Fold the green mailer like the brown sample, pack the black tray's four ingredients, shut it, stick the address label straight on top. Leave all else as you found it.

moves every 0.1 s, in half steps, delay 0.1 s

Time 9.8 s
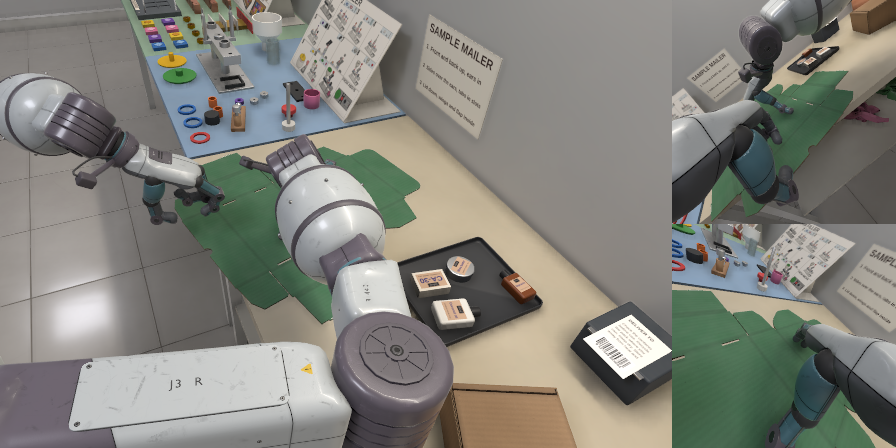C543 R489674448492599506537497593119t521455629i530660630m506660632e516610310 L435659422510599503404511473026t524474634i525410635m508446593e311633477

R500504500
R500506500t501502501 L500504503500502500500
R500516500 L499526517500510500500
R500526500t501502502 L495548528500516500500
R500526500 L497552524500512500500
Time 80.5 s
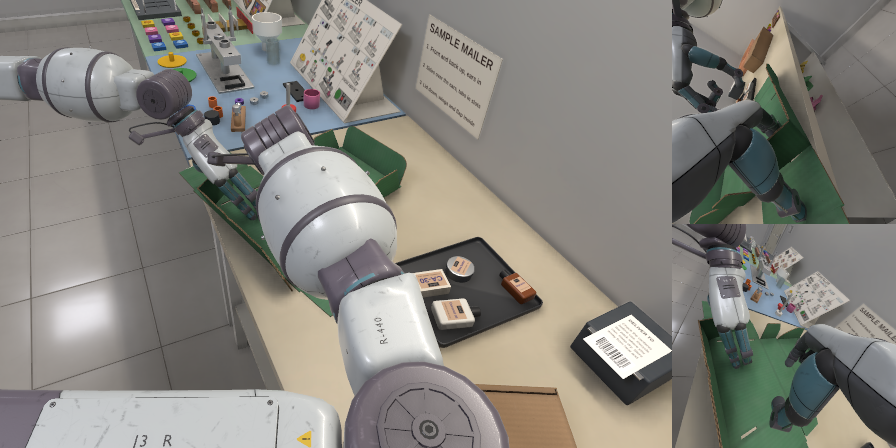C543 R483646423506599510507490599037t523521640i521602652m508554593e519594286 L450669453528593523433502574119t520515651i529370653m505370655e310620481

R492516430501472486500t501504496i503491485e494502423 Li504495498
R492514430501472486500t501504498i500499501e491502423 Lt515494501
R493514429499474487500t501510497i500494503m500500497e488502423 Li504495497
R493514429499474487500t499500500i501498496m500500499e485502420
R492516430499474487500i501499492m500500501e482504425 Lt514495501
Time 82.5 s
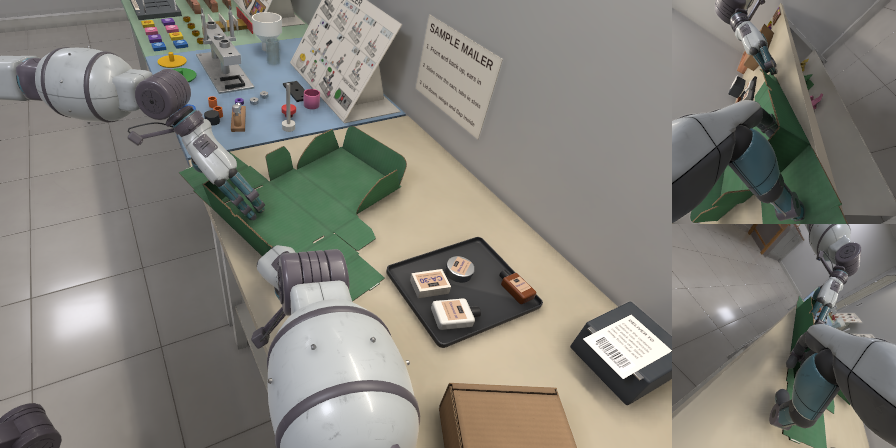C543 R492671386523593527438493578026t524526633i525591635m508554593e511601243 L450669453527593524431502573119t518514650i530368652m505370655e309620481

R568504547491480508500e522500561 L504534499t508494502
R566500551488486513500e524496572
R541500541486498515500
R515500529485510516500
R505500524485514516500 Li505495497
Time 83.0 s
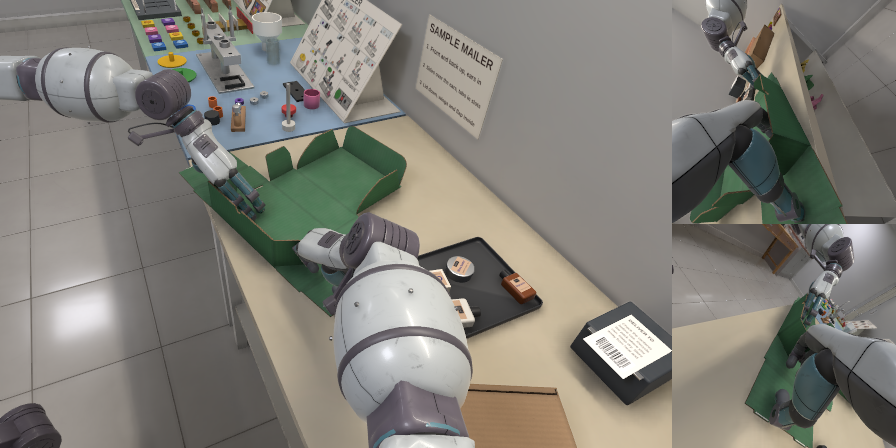C543 R503670395510598519433492574026t524526633i525591635m508554593e516601258 L450669453527593523432502573119t518515650i530369653m505370655e309620481

R501500523485514516500
R493500522485514516500i500500499
R483500523486514518500 Li505494497
R477502523487512519500
R479502521487510519500e505494530
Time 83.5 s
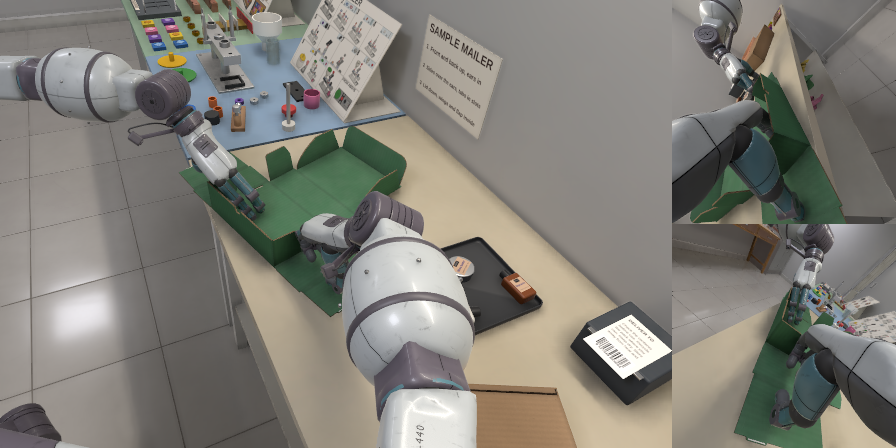C543 R499669400495600506443492582025t524526633i525590635m508554593e517601268 L450669453527593523431502573119t518515650i530368653m505370655e309620481

R477504520486506518500
R476508518488500516500
R476510518490498516500
R476510518489498518500i500500501
R460512521484498522500
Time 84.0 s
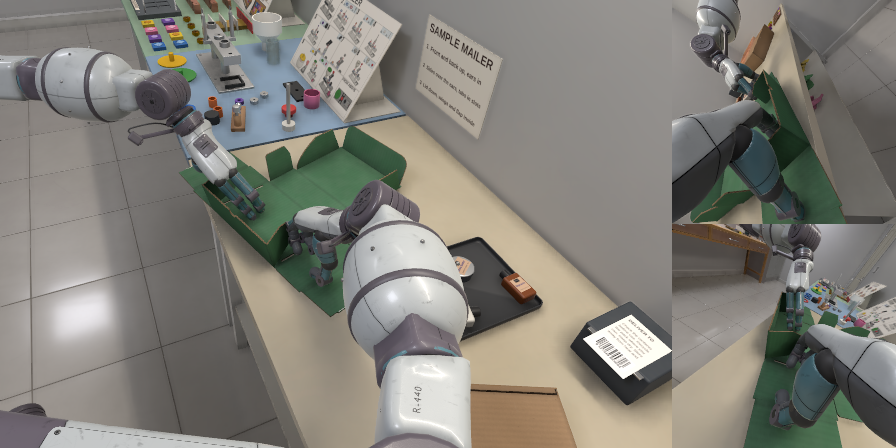C543 R492670404481598496446492584026t524526633i525590635m508554593e518601275 L450669453527593523431502573119t518515650i530368653m505370655e309620481

R447514525483498526500e502514551
R441510533e502504551 Li505494497
R448508535497500505500e502498541
R469506522e500500521
hold
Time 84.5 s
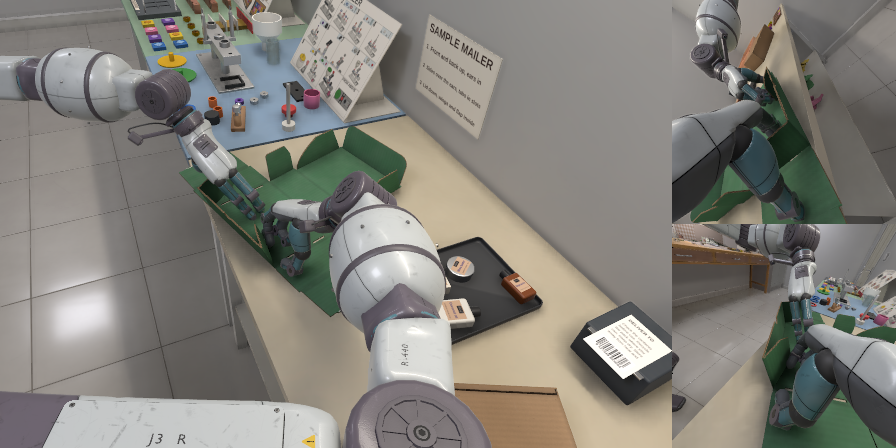C543 R477671410468594487446493584025t524526633i525590635m508554593e519603287 L450669453527593523431502573119t518514650i530368653m505370655e309620481

hold
hold
hold
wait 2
Ri500500499
hold
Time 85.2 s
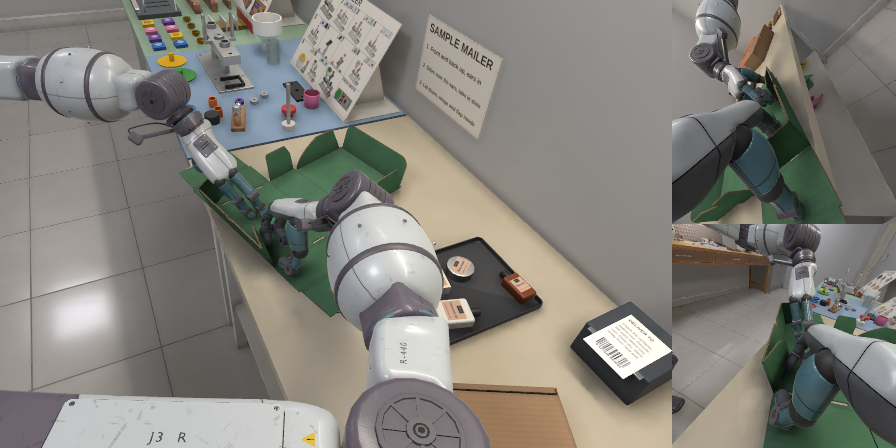C543 R477671410468594488446493584025t524526633i525590635m508554593e519603288 L450669453527593523431502573119t518514650i530368653m505370655e309620481

R503506503
Li504495497
Ri500501500
hold
Ri500501501
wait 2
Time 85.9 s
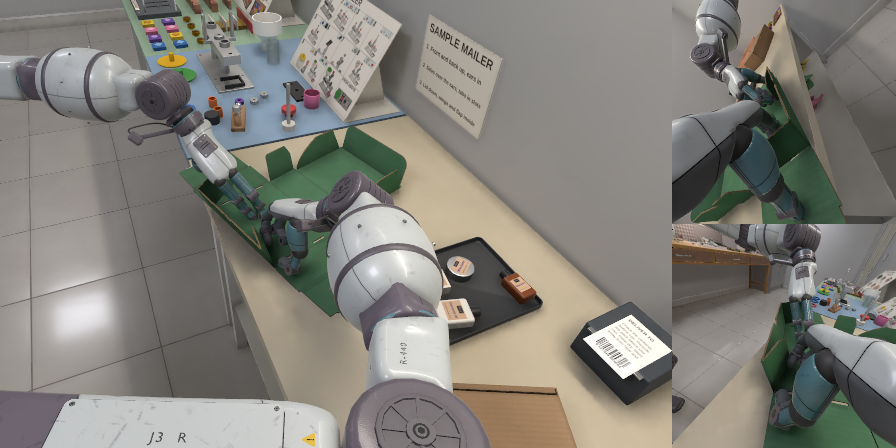C543 R477672410468594488446492584026t524526633i525591634m508554593e519604288 L450669453527593523431502573119t518514650i530368653m505370655e309620481

R535502485500500497500
R564500470503500495500
R563500472506502489500e499492456
R544504483508502485500i500499500e499486469
R535502491510500484500e499486472
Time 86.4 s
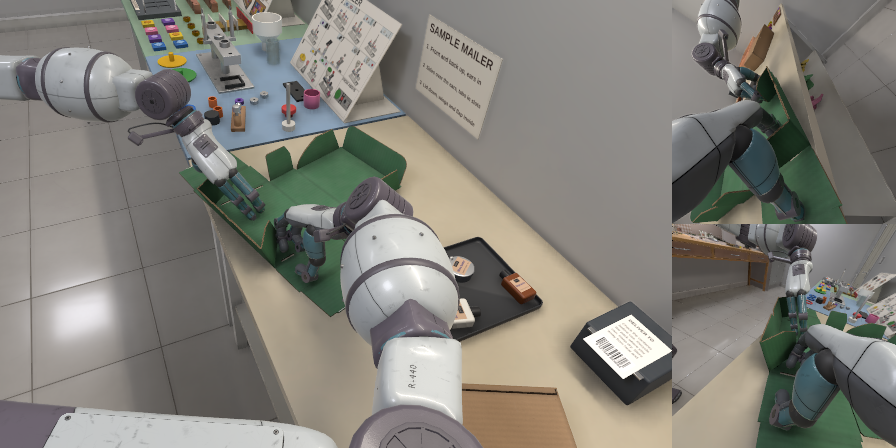C543 R487671405472596491446493584026t524526633i525591635m508554593e519603281 L450669453527593523431502573119t518514650i530368653m505370655e309620481

R536504490511500482500
R541502483514500477500
R546502476517500474500
R541494474519492473500
R536484477517486474500
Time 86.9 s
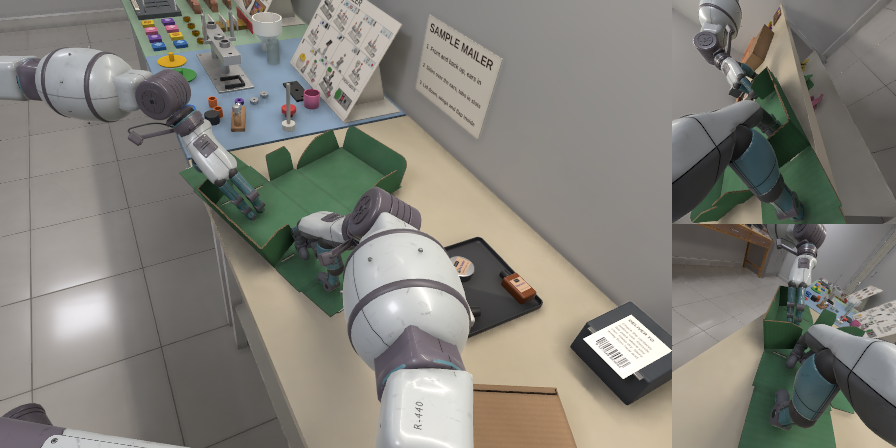C543 R498671401492600503445493583025t524526633i525590635m508554593e518601270 L450669453527593523431502573119t518514650i530368653m505370655e309620481

R527462485513486481500e493482461
R516446491508490488500e495476473
R509462498505494493500e497484484
R503492500
R503504503498500501500
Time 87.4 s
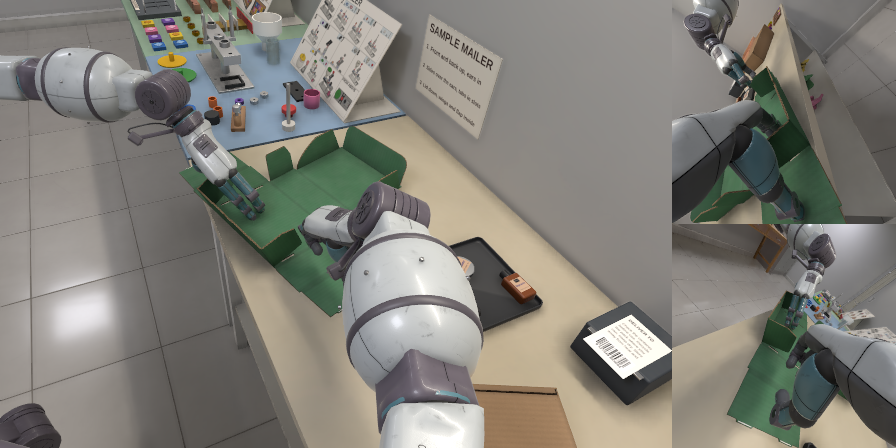C543 R504661397507599515436493576025t524526633i525590635m508554593e516597260 L450669453527593523431502573119t518514650i530368653m505370655e309620481

hold
hold
hold
hold
hold
hold
hold
hold
hold
hold
hold
hold
hold
Li505494497
hold
hold
hold
hold
Li505495497
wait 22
R523496544498502510500
R543490585497502521500e516510585
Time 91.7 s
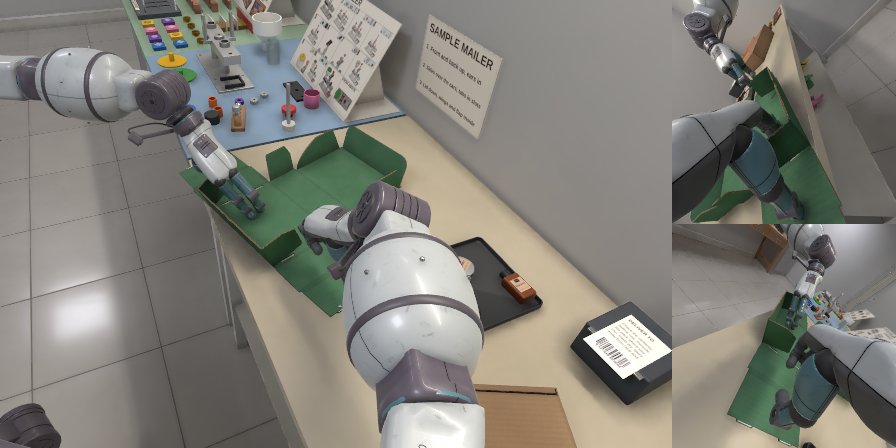C543 R504661397506599514436493577025t524526633i525590635m508554593e516597261 L450669453527593523431502573119t518514650i530368653m505370655e309620481

R551494601497502524500e516512609
R555502596499502520500e509518598
R561522582501502513500e504528590
R566544567504502507500e499536575
R548560546e497534548
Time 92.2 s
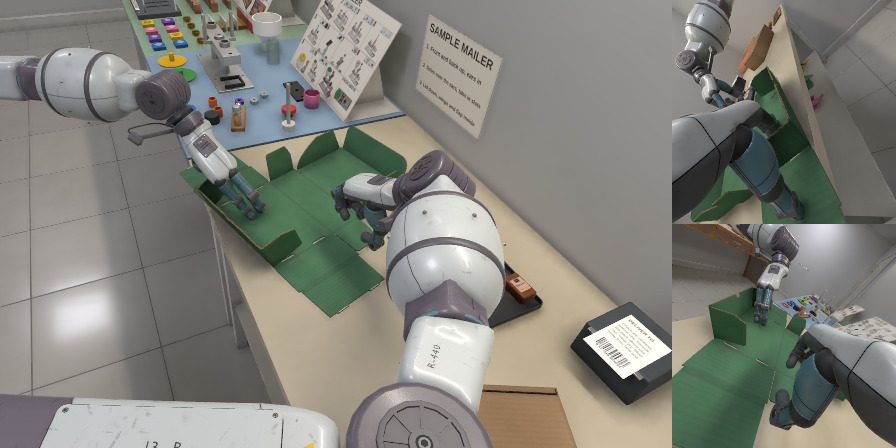C543 R519663423488598514440482577025t524526633i525590635m508554593e519604290 L450669453527593523431502573119t518514650i530368653m505370655e309620481

R527562527
R511550512
R505532506
R503516503502500499500
Li504495498
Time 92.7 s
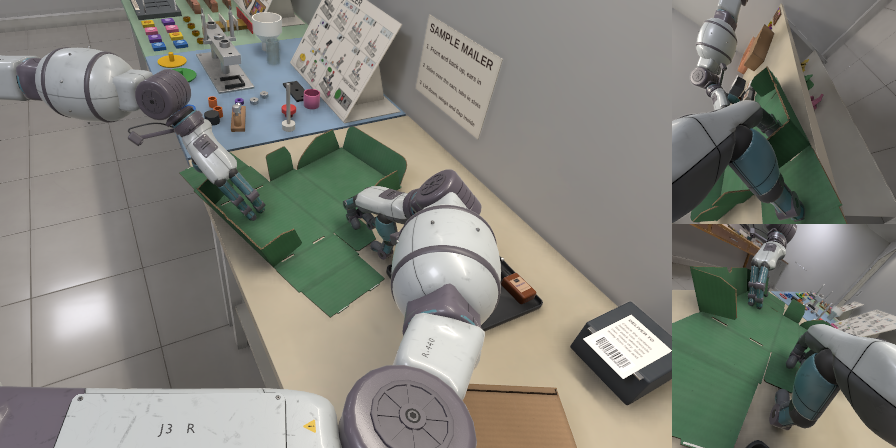C543 R523673426488598515440481578025t524526633i525590635m508554593e518609294 L450669453527593523431502573119t518514650i530368653m505370655e309620481

hold
hold
Li503496498
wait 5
R503510503
R503512503
Li504496498
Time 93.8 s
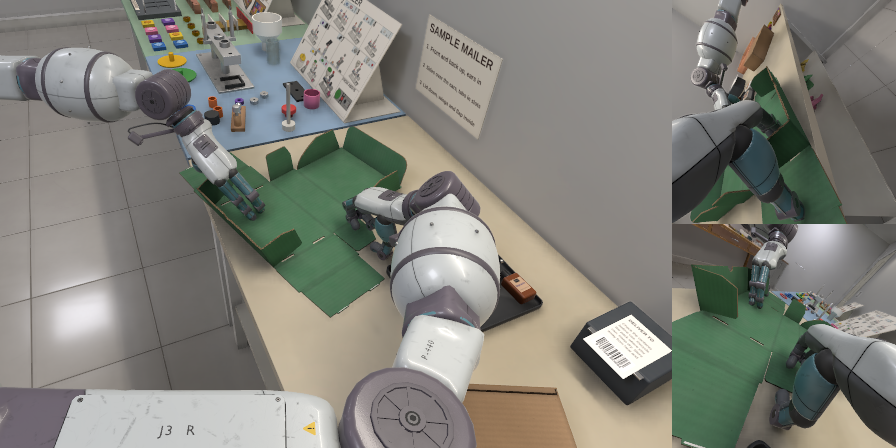C543 R522673426489598515440481577025t524526633i525590635m508554593e518610294 L450669453527593523432502573119t518514650i530368653m505370655e309620481

Li504496498
Li504496498
Li504496498
Li504496498
Li504496498
Rt500499501 Li504496498
R501506507 Li504496498
R498504510 Li504496498
R493504514 Li504496498
R492502515 Li504496498
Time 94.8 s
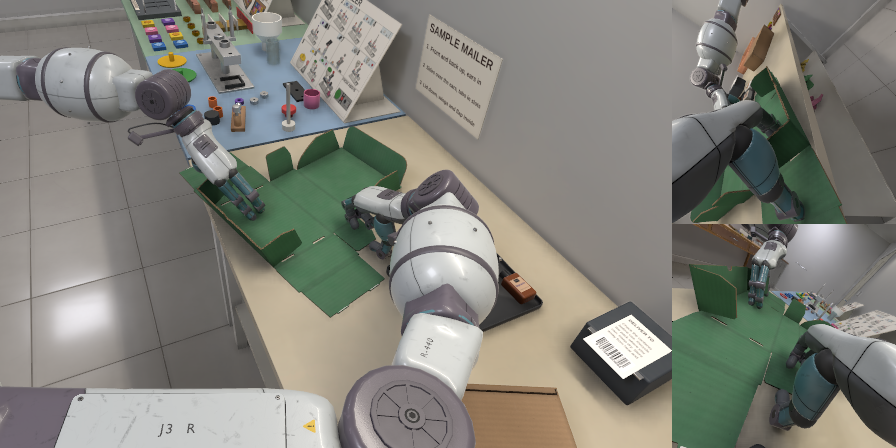C543 R521673427489598515440481577026t524526634i525590635m508554593e518610295 L450669453527593523432502573119t518514650i530368653m505370655e309620481

R494492511 Li504496498
R498480507500502500500e502482499 Li504496498
R496472511t500501499e501478502 Li504496498
R498476510e501484502 Li504496498
R506500500 Li504496498
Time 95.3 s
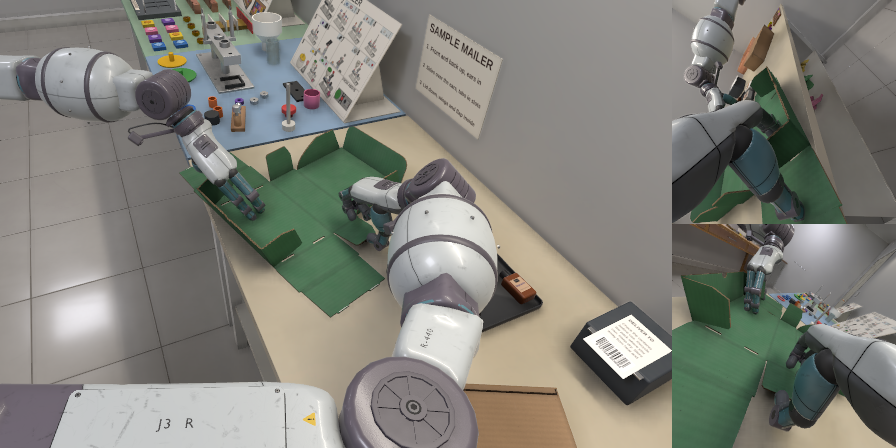C543 R520668429489598516440481578027t524525634i525590635m508554593e518607295 L450669453527593523432502573119t518514650i530368653m505370655e309620481

R513524491
R518534490t499501499
R512532495t500501500 Li504496498
R500520506
R492508515
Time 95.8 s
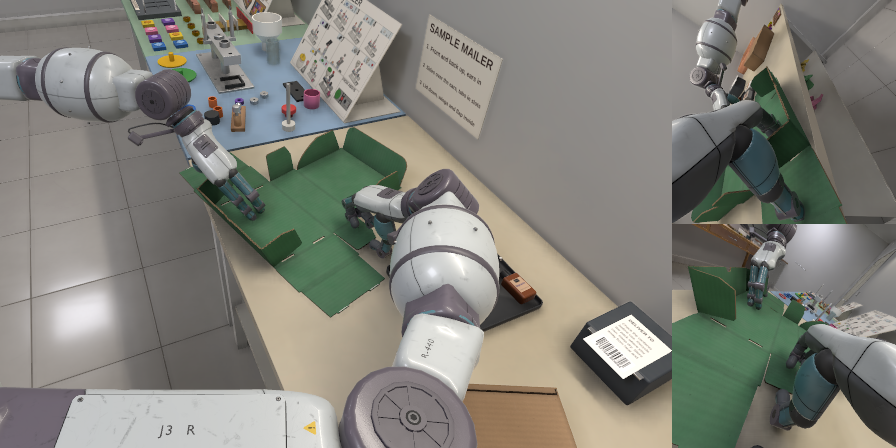C543 R522673426489598516440481578025t524526633i525590635m508554593e518609294 L450669453527593523432502573119t518514650i530368653m505370655e309620481

R492494515
R496482511e501484504
R494472511e502478506
R487464519t500501499e501478510 Li505495498
R477454531e500476518
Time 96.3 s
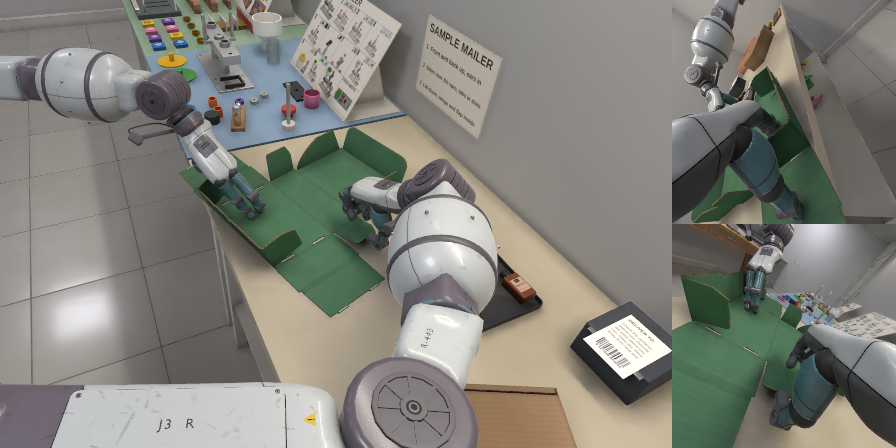C543 R519666429489598516440481578026t524525634i525590635m508554593e519606296 L450669452527593523432502573119t518515650i530368653m505370655e309620481

R466450543e499472530
R454462554e497478540
R449484560t500501500e496486546
R448510562e494498551
R452530558e493510549
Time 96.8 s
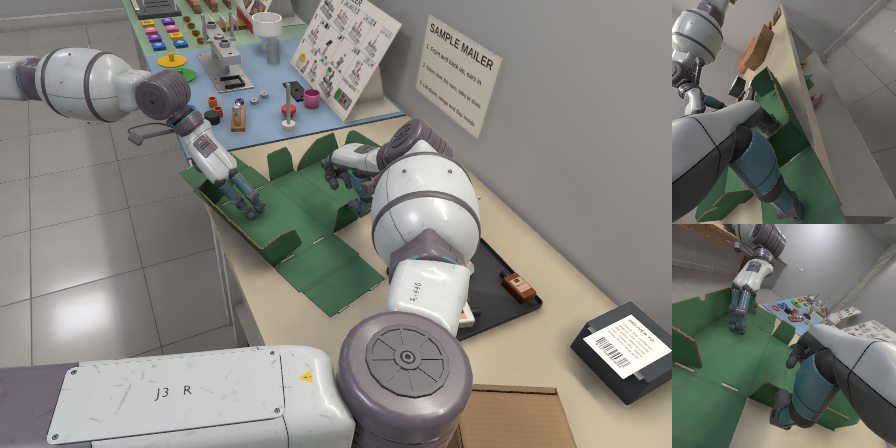C543 R507658442489598515440481578025t524527633i525590635m508554593e518601306 L450669453527593523431502573119t518514650i530367652m505370655e309620481

R463544549e492518539
R472554538t500500501e492524531 Li504496498
R483554526t500499501e494524521
R490544516e496520514 Li504497498
R497526508
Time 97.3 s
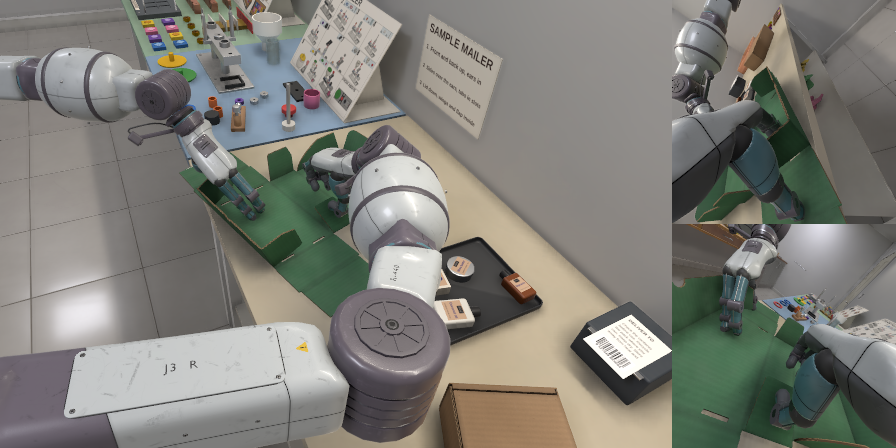C543 R500668450489598515440481578025t524526633i525590635m508554593e516605314 L450669453527593523431502573119t518514650i530368653m505370655e309620481

R501510504
hold
Li504496498
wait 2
Li504496498
Li504496498
Li504496498
Li504496498
Li504496498
Li504496498
Rt500500499 Li504496498
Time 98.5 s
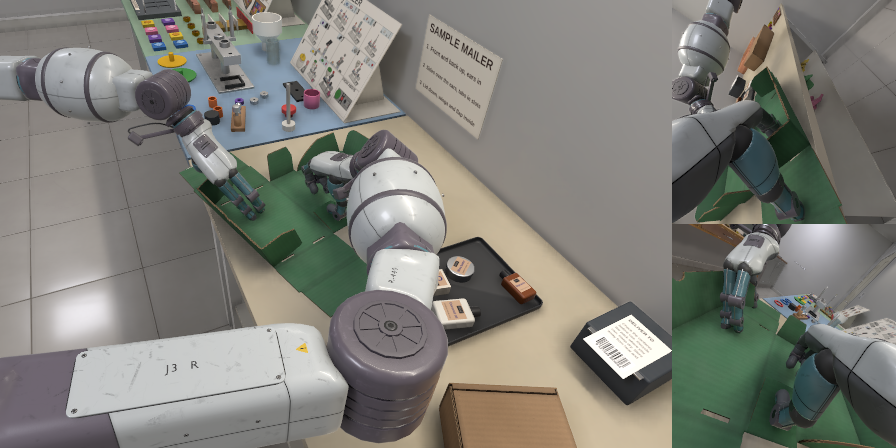C543 R500670451489598515440481578026t524526634i525590635m508554593e516607315 L450669453527593523432502573119t518514650i530368653m505370655e309620481

Li504496498
R506498500t500503500i500497500 Li504496498
R510476494t500505501i501495500 Li504496498
R519456486t500506501i501495500 Li504496498
R527454476t500503500i501495500e507474478 Li504496498
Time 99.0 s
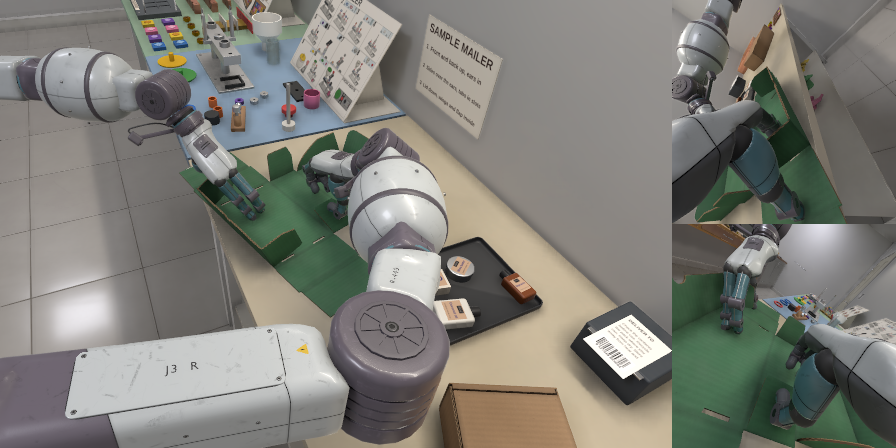C543 R500667450489598515440481578022t524528633i525587635m508554593e516606313 L450669453527593523431502573119t518514650i530368653m505370655e309620481

R533470474497498500500t500502500i500495500e504476475 Li504496498
R536494477492498497500t500501500 Li504496498
R536514484488498492500t500502500i500498500 Li504496498
R535524485485496489500t500503500 Li504496498
R535524485485496489500t500501499i500498499m500500499 Li504496498
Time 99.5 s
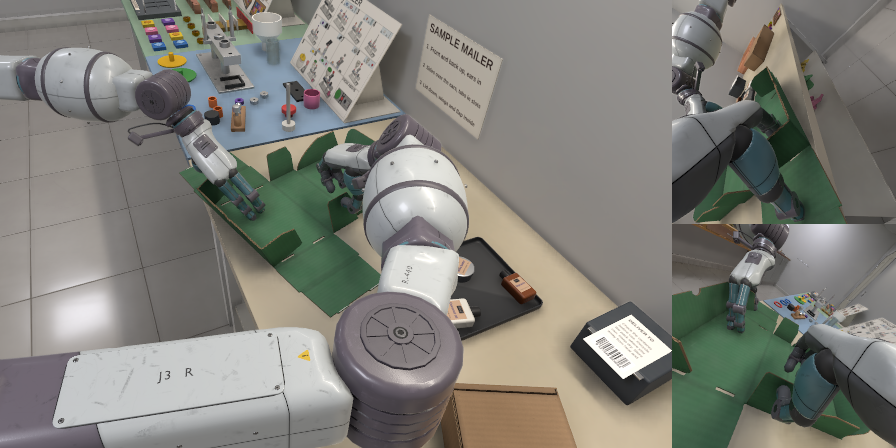C543 R508661443492599511439486578014t524533634i526581635m508554593e517601309 L450669453527593523432502573119t518514650i530368653m505370655e309620481

R536522484486498491500i500499500m501500500 Li504496498
R529520488488498492500m501500500e498482510 Li504496498
R517512495t500503499i500497499m500500499e498486504 Li504496498
Rt500502500i500501500m499500500 Li504496498
R503504503499500498500 Li504496498
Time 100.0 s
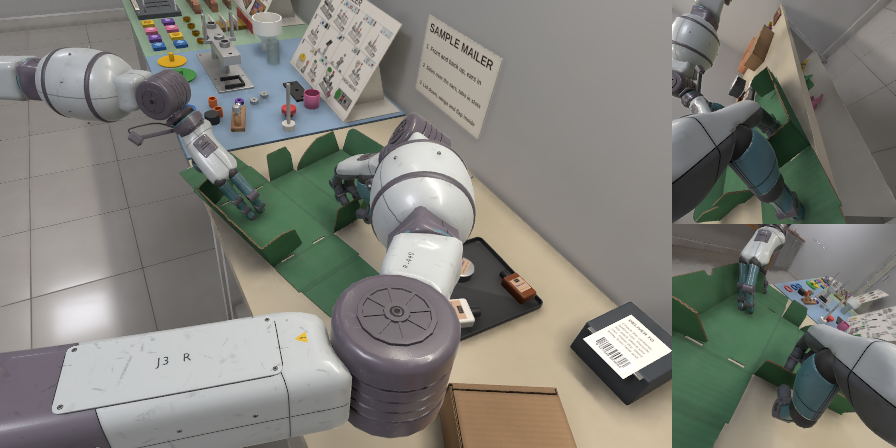C543 R516665438499600501436499577011t524535632i526579635m509554592e517598312 L450669453527593523432502573119t518514650i530368653m505370655e309620481

Rt500500501 Li504496498
hold
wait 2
R502506506
hold
hold
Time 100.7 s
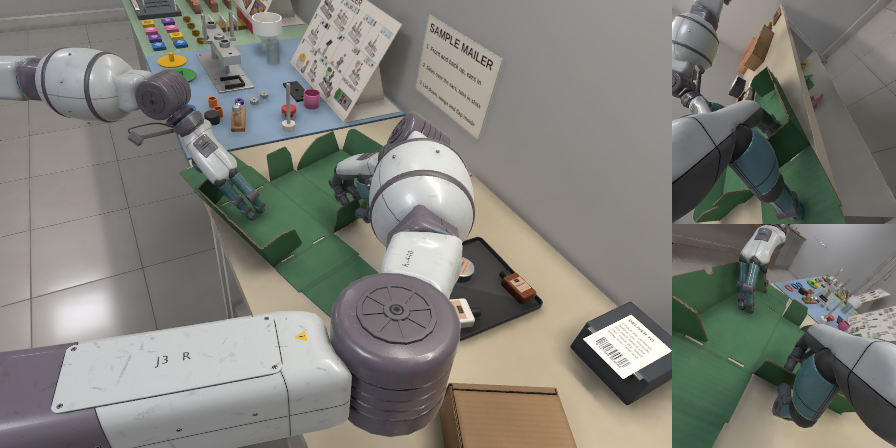C543 R516665438500600500436500577011t524536633i526581635m508554593e517597312 L450669453527593523432502573119t518514650i530368653m505370655e309620481

hold
Li504495498
Rt500501500
Rt500504500i500496500
R503506503t500505500 Li504496498
Ri501495500
Ri501495500
Rt500502500i501495500
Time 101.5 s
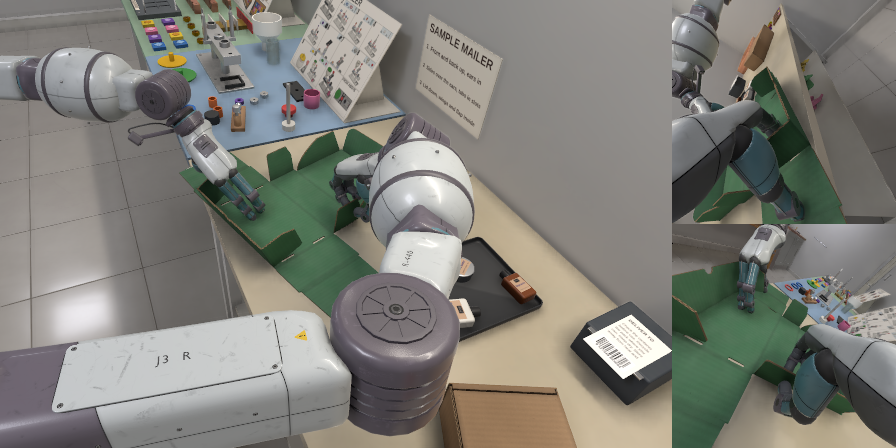C543 R516665438500600500436500577004t524541633i527575635m508554593e517597312 L450669453527593523432502573119t518514650i530368653m505370655e309620481

Rt500502500i500495500
Rt500503500i500495500
Rt500504500i500495500
Rt500504500i501495500
Rt500504500i501496500
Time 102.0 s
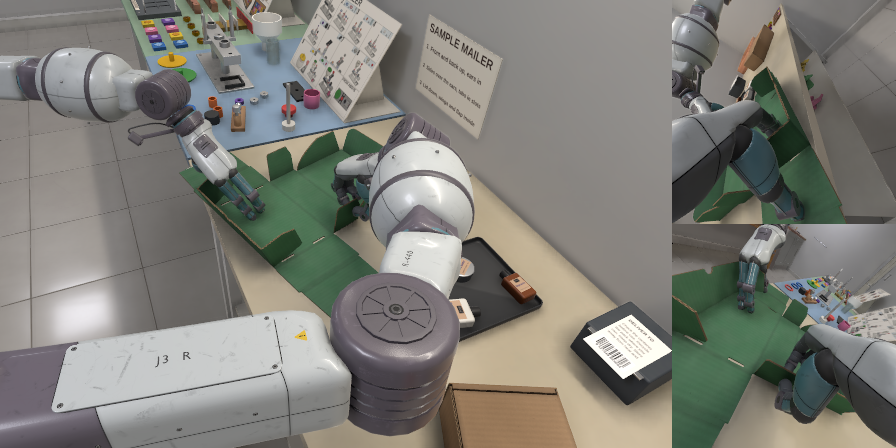C543 R516665438500600500436500577000t524544634i527569635m508554593e517597312 L450669453527593523432502573119t518514650i530368653m505370655e309620481

Rt500500499i500500499 Li504496498
Rt501505497i501495497m500500498
Rt502511493i502490493m500499496
Rt502516491i503485491
Rm500500496
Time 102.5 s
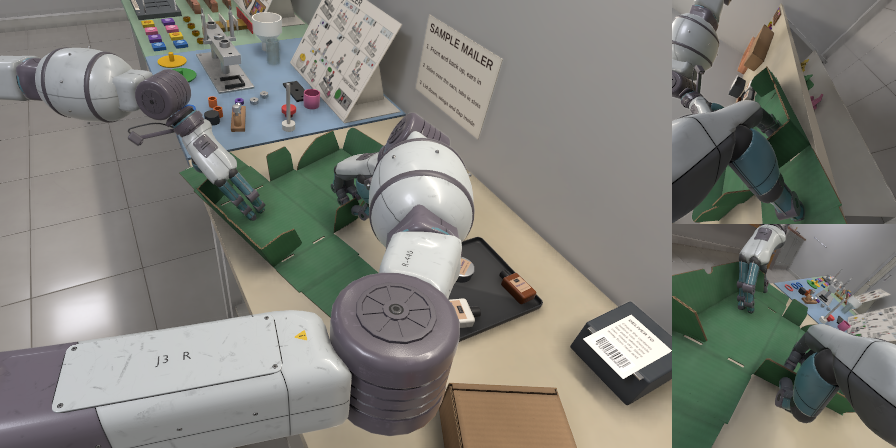C543 R516665438500600500436500577000t525547632i528566635m508554590e517597312 L450669453527593523432502573119t518514650i530368653m505370655e309620481

Rt501514493m501500496
Rt502516492i503484490m501500496
Rt503517491i504482489m500500496
R504502499502500499500m500500496
R500498497503500497500m500500496
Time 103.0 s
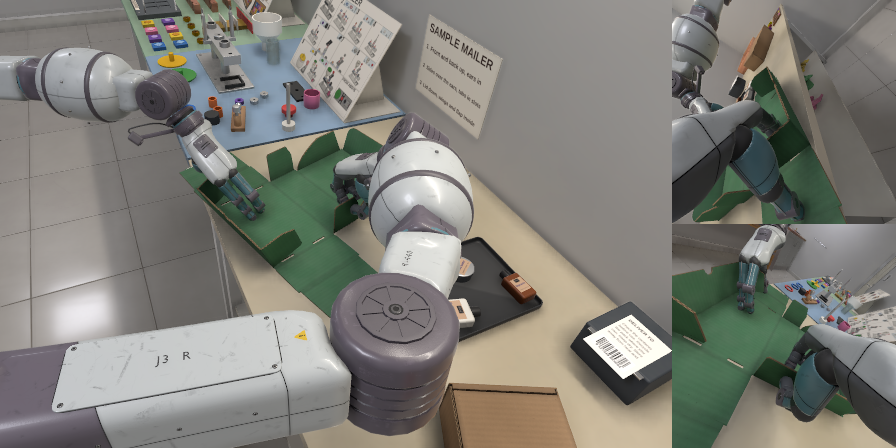C543 R515665439500600501436499577000t525548633i528567635m509554584e517597312 L450669453527593523432502573119t518514650i530368653m505370655e309620481

R494490490509502492500m500500497
R486482481518502487500
R480482477522500486500m500501498
R479486479519500489500 Li503497498
R479490482515500490500e504488446 Li502497498
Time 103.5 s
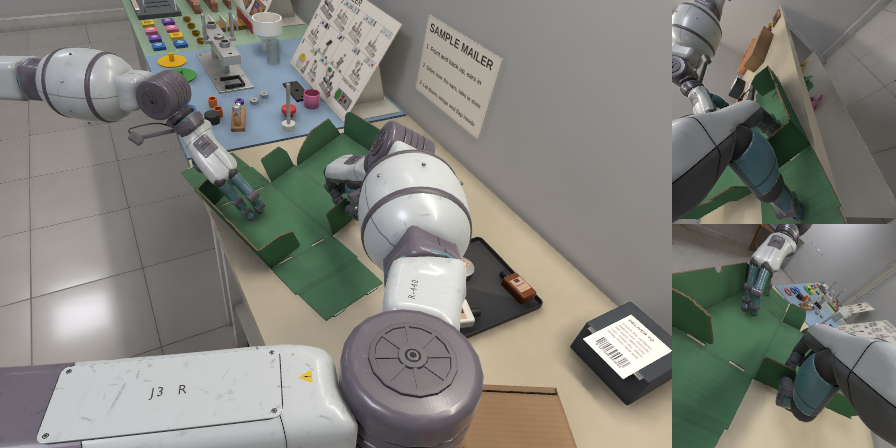C543 R512661435510598515436495577000t525548633i528566636m509555579e518596300 L450669452528593523432502574119t517514650i531367652m505370655e309620481

R477492483515500490500e502486448
R477494483516500491500e502492453 Li501497498
R474498483516500491500 Li500497498
R473504481516500491500 Li500497498
R472506480513500491500 Li500497498
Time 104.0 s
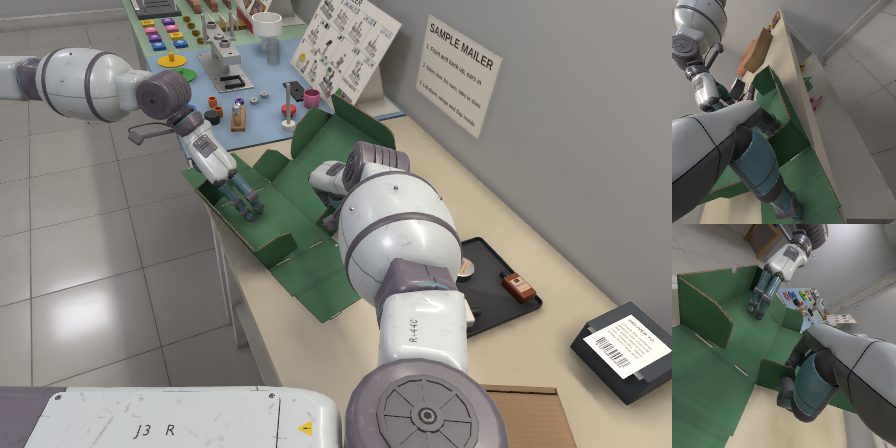C543 R507659429522593531437490577000t523548633i528566636m509555579e519593284 L450669452528593522433502574119t517514650i532367652m505370655e309620481

R469516477518502487500
R462526472525504483500 Li499497498
R461534470525502486500 Lt510494502
R469540477521500487500
R482534489513500491500e496530471 Lt511495502
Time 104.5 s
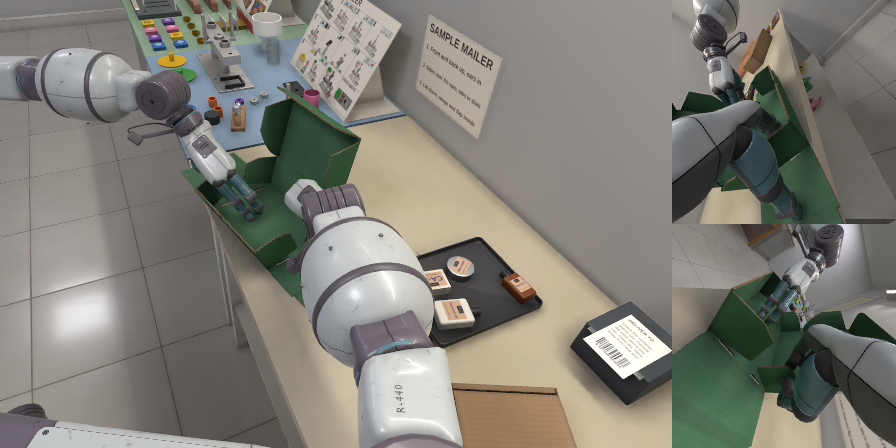C543 R499661423535582546438483576000t523548632i528566636m509555579e518595272 L449669452528593522433502574119t516513650i530367652m505370655e309620481

R493524498 Li500498498
hold
Rt504516492i504482487m500501500 Lt511494502
hold
Lt512495502
Li501498499
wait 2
Li502498499
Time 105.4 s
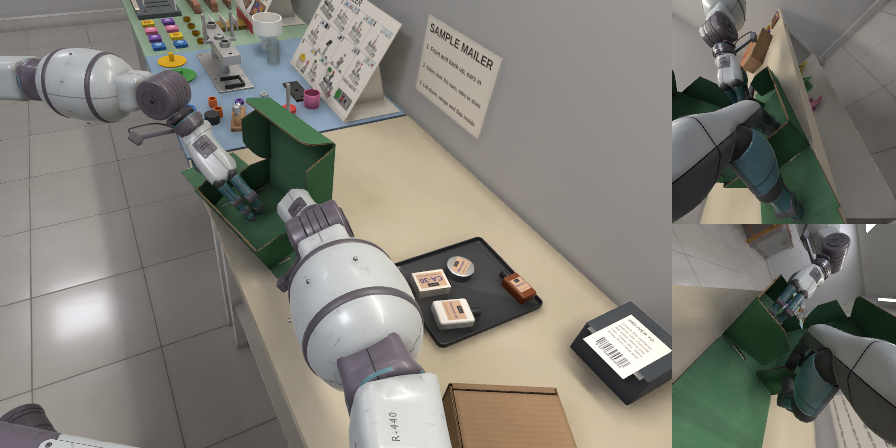C543 R498662422537578550437482576000t523548632i528566636m509556579e518599268 L450669452528593522433502574119t517514651i530368653m505370655e309620481

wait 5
Ri504482486 Li501497498
hold
hold
R496522495500504500500 Lt512496501
R494530487500508500500 L504530505
R496534490500506500500t505515493 L504510505
R499542496t505516491i504483488 L504486505t511496502i501498499
R500540497 L498450504498500494500t509496501i500498499
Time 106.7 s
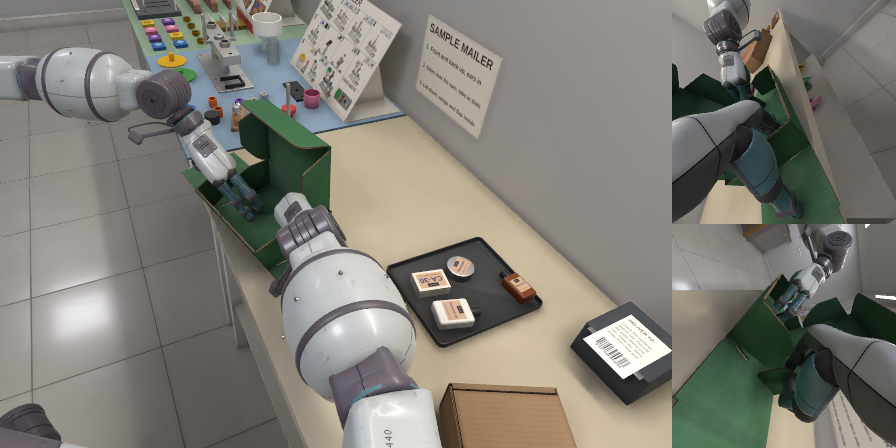C543 R497664420539577550440481578000t521549631i528566636m509556579e517603266 L450669452528594522433502575119t519512651i531367652m505370655e310620481

L488420505502504490500t500499501i499499500e477468501
R503532497 L475414514503504495500t495503500i499500500
L467426523500502497500t495505500i499501500
L478458517
L494488508500500500500
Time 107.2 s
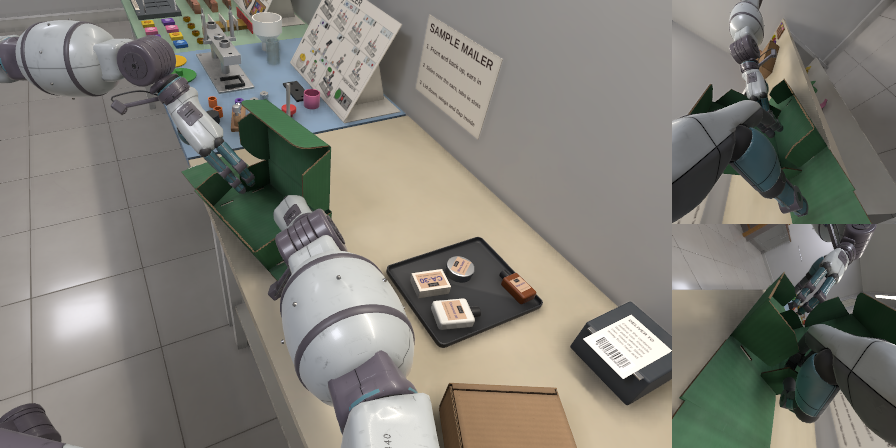C543 R496665420539577550440481578000t520549631i528566635m509556578e517604266 L444649455533592522435505576119t523513652i530370653m505370655e302612480

Lt499500500
hold
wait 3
L503502500
hold
L503502503
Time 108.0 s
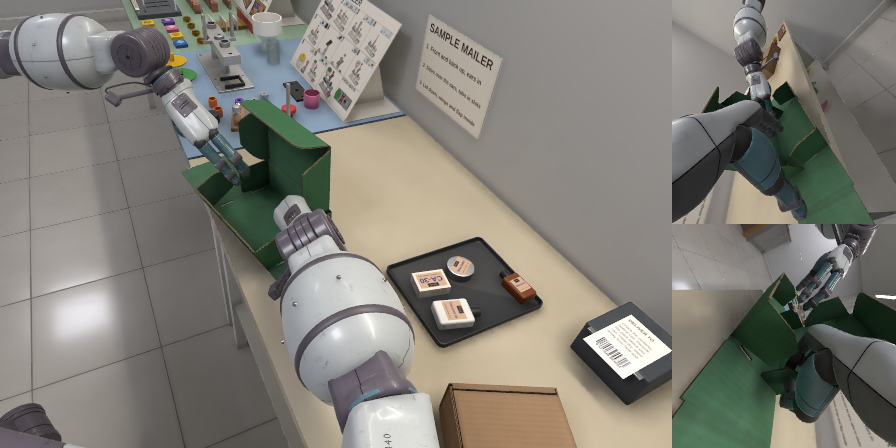C543 R496665420539578549440481578000t520549631i528566635m509556578e517604266 L444648455533592523435504576119t522514652i530371653m505370655e302612480

hold
hold
Lm500501500
Li498500500m500521498
Li495500500m501553484
Li493500500m502568455
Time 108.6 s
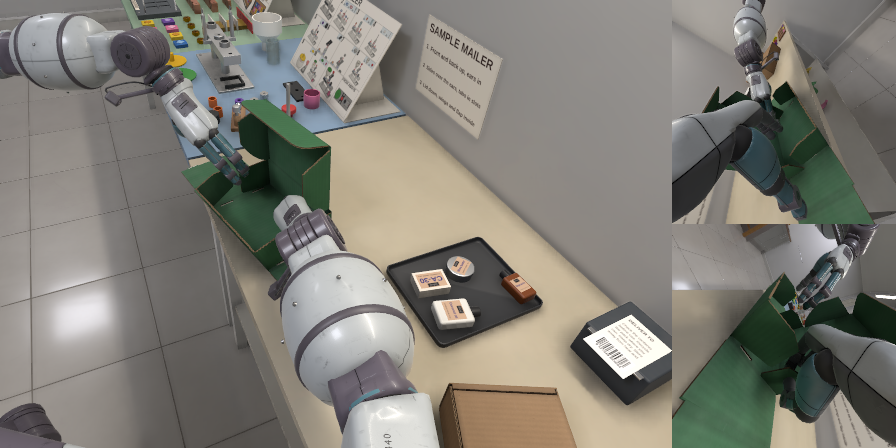C543 R496665420539578549440481578000t520549631i528566635m509556578e517604266 L444648456533592523435504576116t522514652i529370653m505384654e302612481

Li494500500m502548447
Lm502521462
hold
Lm501502492
Lm500501494
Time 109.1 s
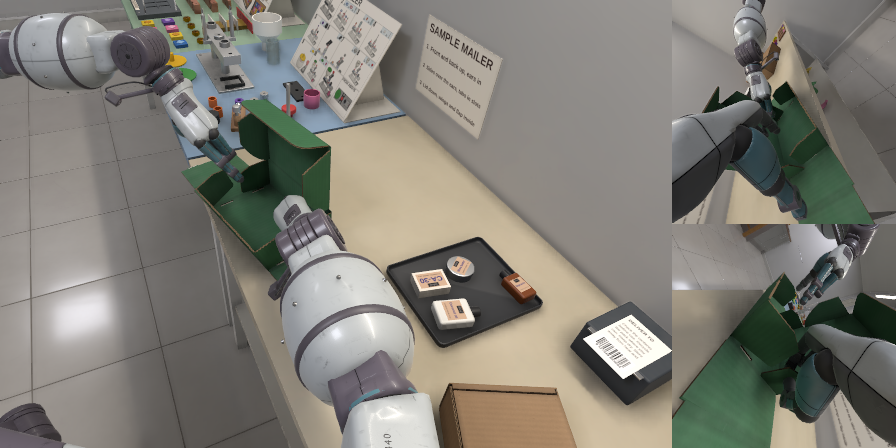C543 R496665420539578549440481578000t520549631i528566635m509556578e517604266 L444648456533592523435504576085t521513652i522371653m508445598e302612481

hold
hold
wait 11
L517494498506494498500t500498501i500510502
L533486495514488495500t500495501i500513502
R504534499 L542482493516486494500t500491501i500514501
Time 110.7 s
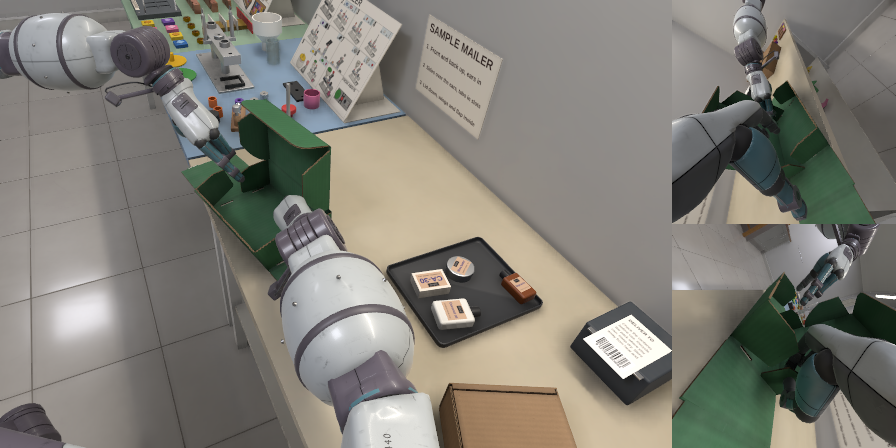C543 R496665420539578549440481578000t520549631i528566635m509556578e517604266 L445648455533591525434504575084t521513652i522373653m508446593e303612481

L539482493516486494500t500489501i500511500
L532484488512488489500t500489500i500510500
L527484482508490485500t500493499i500510497e510496502
L526484478505492482500t499496499i500511492
L526486478505492482500t500494500i502510487
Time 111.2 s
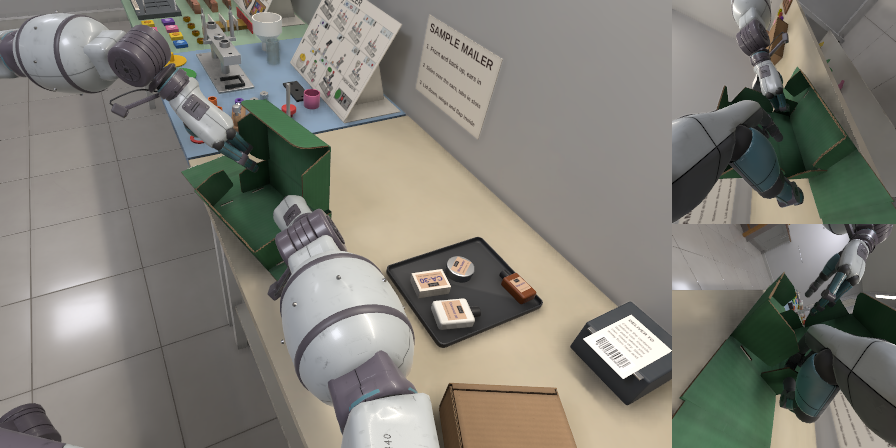C543 R496665420539578549440481578000t520549631i528566635m509556578e517604266 L454641452538583541425502566057t522498653i522396653m508446593e310611482

L528490478504492483500t500491500i503509484
L531490478504492483500t500491498i501504492
L534490478504490483500t501490492i501504495
L536492477505490482500t502489485
L551494474506490476500t502489482
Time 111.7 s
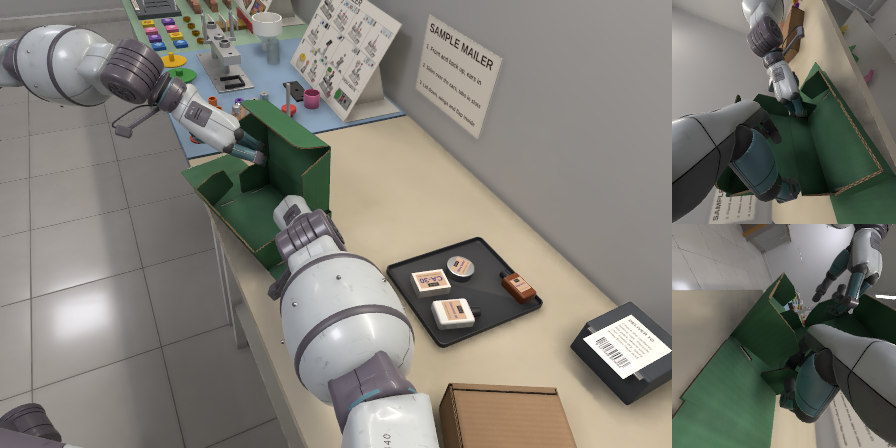C543 R496665420539578549440481578000t520549631i528566635m509556578e517604266 L462637446546576547421510560039t522486651i524407637m508446593e315615482

L567494473505488472500t501492491
L575494479504488475500t500493500i501508497m500500497e567550492
L574494494503492482500t500501498i500501500m500499500
L569492509500496494500t500501498i500499500m500500501
L564492521494500505500t500497497i500502500m500500499
